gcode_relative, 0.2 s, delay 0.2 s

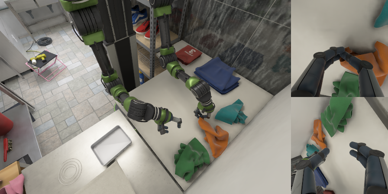R 620 -120 1041, 37 34 -87, -47 -74 -49, 50, tips 0 -34 145, 12 33 146, -12 33 147. L 639 123 918, 0 0 -100, 95 30 0, 0, tips 0 9 143, 12 4 143, -12 -3 146. Base. Camera 765 -378 1710, -47 32 -82, 59 81 -2

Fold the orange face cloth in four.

T1 G91 G1 X-6.0 Y-1.8 Z0.2 A3.0 B2.6 C-0.9 S50.5
T2 G91 G1 X-5.5 Y0.7 Z14.2 A0.0 B-2.4 C0.5 S0.2
